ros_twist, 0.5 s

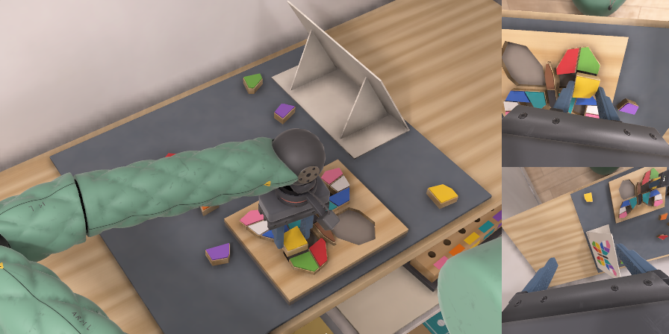R 666 -391 430, 0 0 -100, 0 100 0, 110. L 560 -19 63, 0 0 -100, 7 100 0, 40. Camera -70 392 1092, 59 -31 -75, -46 -89 0

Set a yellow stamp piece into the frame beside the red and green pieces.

right_twist: {linear: {x: 0.000, y: -0.001, z: 0.000}, angular: {x: 0.00, y: 0.00, z: 0.00}}
right_gripper: {position: 0.110}
left_twist: {linear: {x: 0.001, y: -0.003, z: -0.004}, angular: {x: 0.00, y: 0.00, z: 0.00}}
left_gripper: {position: 0.037}
